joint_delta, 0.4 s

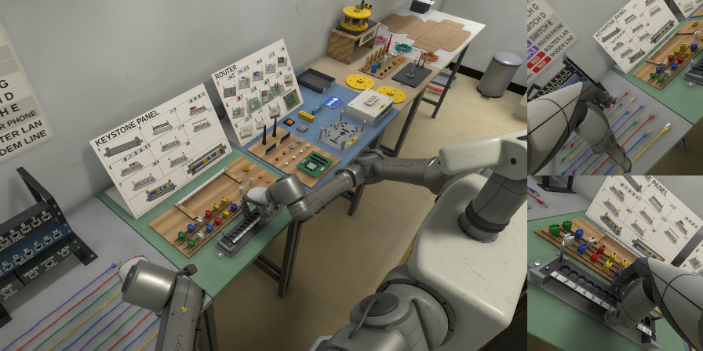R joints 46 29 -66 113 17 -90 82, 595 -25 41, 1 3 -100, 100 0 1, 39, tips 14 22 134, 26 77 136, 7 77 135, -11 46 60. L joints 49 97 -62 129 59 -44 51, 562 397 191, -1 0 -100, -98 20 0, 104, tips 9 10 133, 25 -112 135, 6 -113 135, -11 -113 131. Torso joints 765. Base. Camera 122 562 995, 43 -57 -71, -77 -64 5

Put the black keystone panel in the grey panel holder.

R499500499499498502501505t500497500i500503500m500503500r500500500 Lt500500500i500500500m500500500 B500500500
